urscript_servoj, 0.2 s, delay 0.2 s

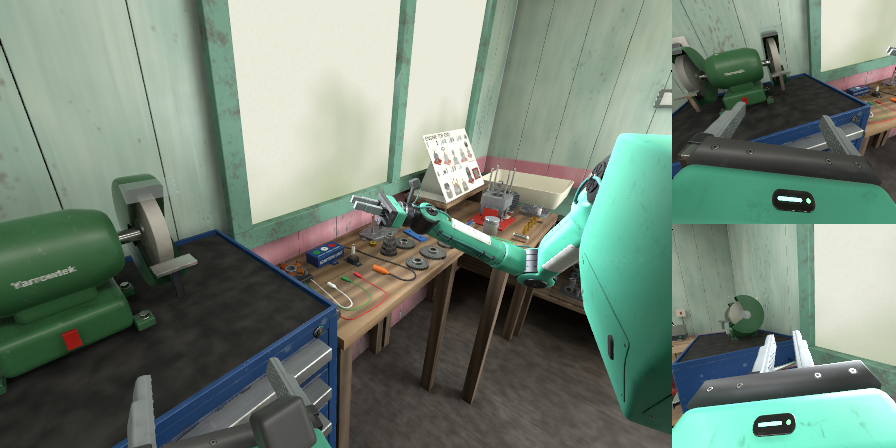R joints 8 35 -7 117 -73 17 -67, 612 -233 265, 74 60 30, 60 -79 11, 26. L joints 12 7 38 133 69 -84 129, 512 347 283, 86 -51 -7, -50 -79 -34, 110. Torso joints 603. Base. Camera 320 482 539, 41 -82 -40, -89 -45 1
servoj([0.1417, 0.6185, -0.1307, 2.0392, -1.2748, 0.2891, -1.1773]) # right
rq_move(195) # right
servoj([0.2068, 0.1233, 0.6601, 2.3298, 1.2103, -1.4617, 2.2451]) # left
rq_move(0) # left
set_torso([0.603])
set_base([0.000, 0.000, 0.0000])

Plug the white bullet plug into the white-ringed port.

servoj([0.0308, 0.4182, -0.0796, 2.0098, -1.2356, 0.1662, -1.2263]) # right
servoj([0.2065, 0.1227, 0.6600, 2.3294, 1.2101, -1.4610, 2.2442]) # left
set_base([0.000, 0.000, 0.0001])
